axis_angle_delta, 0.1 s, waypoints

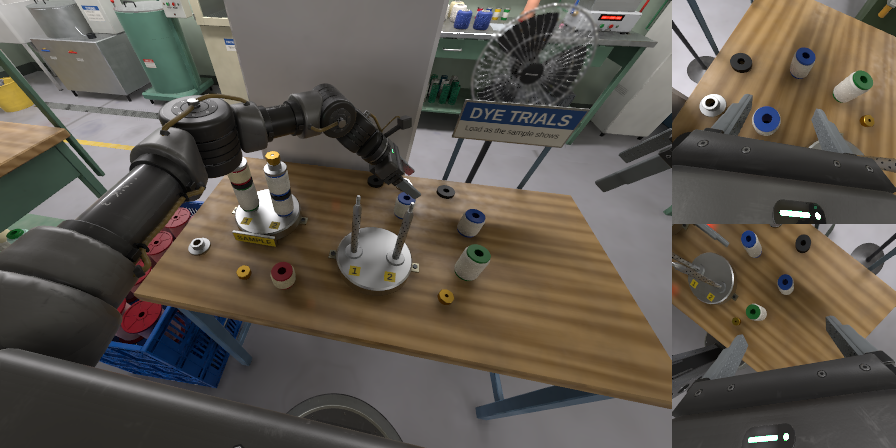R 545 -374 311, 27 33 -91, 76 -64 0, 110. L 666 -82 140, 11 -74 -66, -99 -15 1, 84. Base. Head 11 49. Camera 127 14 559, 65 12 -75, 19 -98 0

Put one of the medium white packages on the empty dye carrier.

right position: 0.0 0.0 -0.1; rotation: 0.91 0.08 -0.40 0.3
left position: 1.7 -0.4 -2.8; rotation: -0.54 -0.31 0.78 2.2
base: 0.0 0.0 0.0
